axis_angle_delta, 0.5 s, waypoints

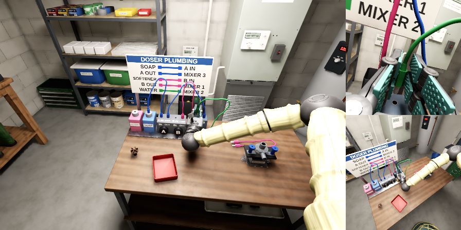R 847 -283 159, 91 -41 8, -41 -91 0, 15. Camera 135 -16 729, 76 -13 -63, -17 -98 0

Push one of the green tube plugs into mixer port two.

position: 0.0 0.0 0.0; rotation: -0.12 0.96 0.24 0.2; gripper: 0.0
